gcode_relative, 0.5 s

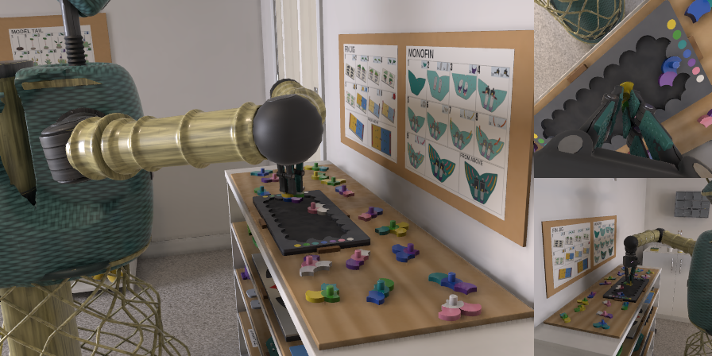R 554 -70 94, 0 0 -100, 79 62 0, 12. Base. Camera 329 -1420 479, 12 96 -26, 99 -13 -5

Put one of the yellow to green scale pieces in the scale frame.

G91 G1 X-20.0 Y-133.4 Z-4.5 A-0.2 B-0.3 C-16.2 S0.0
